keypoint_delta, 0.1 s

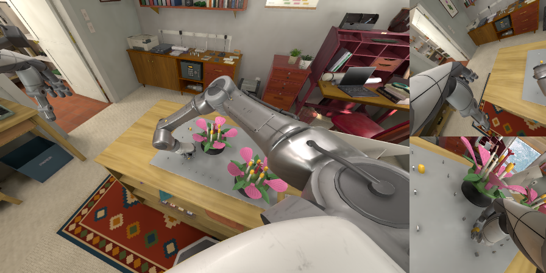R -93 662 455, 0 100 0, 94 0 34, 0, tips 17 40 134, 20 64 136, 7 47 76, -11 44 68. L -397 211 321, 0 100 0, 42 0 -91, 104, tips 9 10 133, 25 -112 135, 6 -113 135, -11 -113 131. Base. Head -25 47. Camera 694, 0 73 68, 100 0 0

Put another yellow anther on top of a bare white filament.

R500489500t503528487i502471486m500500497r500500498 L500500500500500500500500500 B500500500 E500500
